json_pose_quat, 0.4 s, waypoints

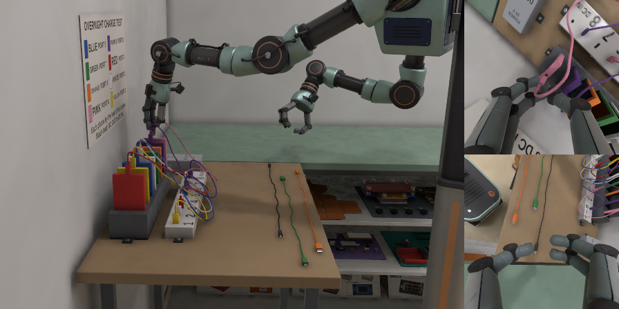R 448 -123 998, 14 60 -79, 61 57 55, 22, tips 0 -20 130, 12 20 130, -12 19 130. L 731 278 1059, 31 -8 -95, -85 42 -31, 0, tips 0 6 144, 12 -11 147, -12 1 144. Base. Camera -189 1496 1398, 45 -85 -27, -88 -47 1
{"right": {"position": [0.448, -0.123, 0.998], "rotation": [0.043, -0.329, -0.886, -0.325], "gripper": 0.022, "thumb": [0.000, -0.020, 0.130], "index": [0.012, 0.020, 0.130], "middle": [-0.012, 0.019, 0.130]}, "left": {"position": [0.731, 0.278, 1.059], "rotation": [0.111, -0.525, 0.836, -0.115], "gripper": 0.000, "thumb": [0.000, 0.006, 0.144], "index": [0.012, -0.011, 0.147], "middle": [-0.012, 0.001, 0.144]}, "base": [0.000, 0.000, 0.000]}

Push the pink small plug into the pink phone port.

{"right": {"thumb": [0.000, -0.021, 0.130], "index": [0.012, 0.019, 0.130], "middle": [-0.012, 0.018, 0.130]}, "left": {"position": [0.730, 0.278, 1.049], "thumb": [0.000, -0.005, 0.138], "index": [0.012, 0.004, 0.140], "middle": [-0.012, 0.007, 0.141]}}
